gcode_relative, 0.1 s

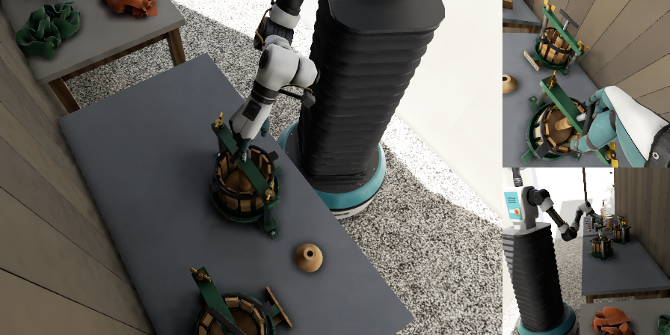R 442 -399 270, -2 -1 -100, 75 -66 -1, 51, tips 15 0 125, 16 89 126, 6 43 74, -10 40 66, -21 39 60. Base. Camera 970 -413 1104, -48 1 -87, 3 100 -1

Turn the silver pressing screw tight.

G91 G1 X-8.1 Y-2.8 Z-0.2 A0.0 B0.0 C0.0 S53.2
